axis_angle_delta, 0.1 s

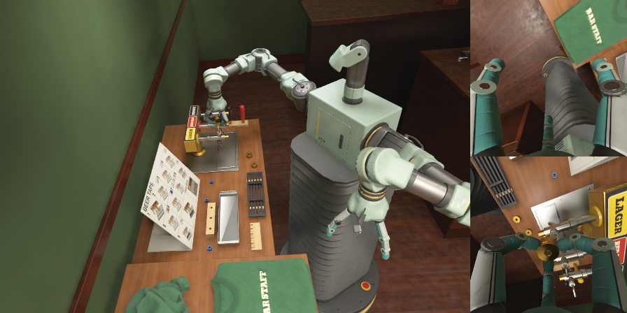R 292 -543 280, 0 1 -100, 18 -98 -1, 27, tips 0 -23 132, 18 12 132, -18 10 131. L 334 358 450, 0 0 -100, 84 -54 0, 142, tips 0 82 147, 71 -41 147, -71 -41 147. Base. Camera 849 687 1204, -35 -68 -65, -86 51 -8

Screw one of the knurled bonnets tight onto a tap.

right position: -0.2 -1.9 0.6; rotation: -0.09 0.06 0.99 4.7; gripper: 1.3; thumb: 0.0 0.7 -0.4; index: -0.9 -0.7 -0.6; middle: 0.7 -0.4 -0.5
left position: 0.0 0.0 0.0; rotation: 0.78 0.62 -0.03 0.1
base: 0.0 0.0 0.0
